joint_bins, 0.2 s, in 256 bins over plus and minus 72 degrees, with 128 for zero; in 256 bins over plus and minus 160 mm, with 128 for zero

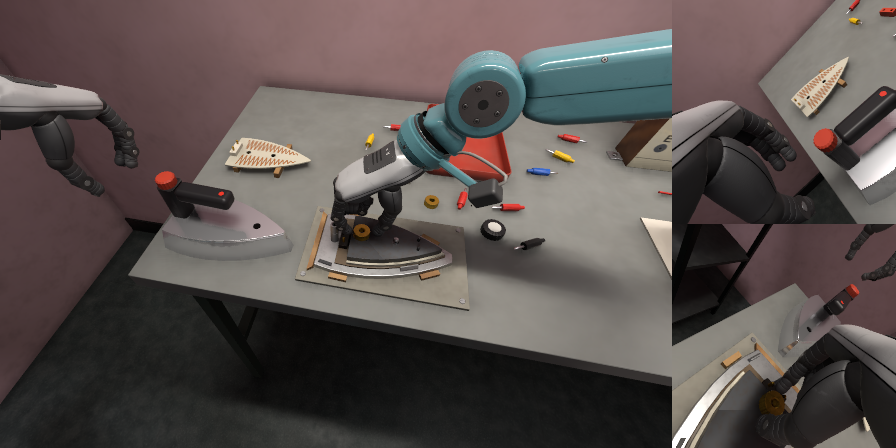R joints 124 40 -114 112 111 -39 -21, 489 -74 852, 1 -1 -100, 16 99 -1, 15, tips 16 26 125, 15 68 125, 6 43 72. L joints 101 63 -68 118 75 -76 34, 546 244 937, 0 0 -100, -94 35 0, 38, tips 15 -20 125, 24 -73 126, 7 -74 126. Torso joints 159. Base. Camera 213 -8 1204, 63 -7 -77, -10 -99 0

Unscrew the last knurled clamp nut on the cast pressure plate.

139 126 116 137 103 138 175 40 128 128 128 128 128 128 128 128 128 128 128 128 128 128 128 128 102 128 128 128 128 128 128 128 128 128 128 128 128 128
